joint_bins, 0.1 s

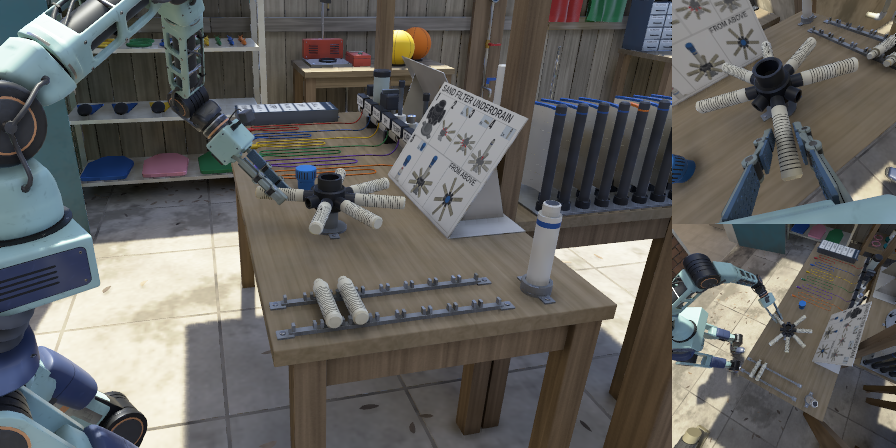R joints -12 55 30 97 96 -68 142, 580 140 83, 45 -54 -71, -77 -64 0, 34. Torso joints 343. Base. Camera -93 -804 534, 61 68 -42, 75 -66 2

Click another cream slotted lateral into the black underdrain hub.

129 125 129 129 130 127 126 77 128 128 128 128
